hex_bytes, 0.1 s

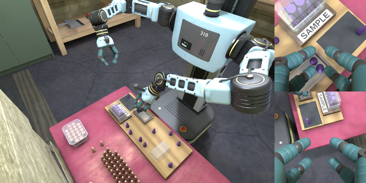R -143 506 679, 21 87 -46, -91 0 -41, 28, tips 19 -22 131, 19 22 131, -19 22 131, -19 -23 131. L 8 642 496, -49 87 5, 9 0 100, 13, tips 19 15 131, 19 -15 131, -19 -14 131, -19 14 131. Base. Camera 710, 0 73 68, 100 0 0

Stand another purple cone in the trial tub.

800800800800800800BFA8008008008008008008008008008008008008017FC7FB800800800D61800800800800800800800800800800800800800800800
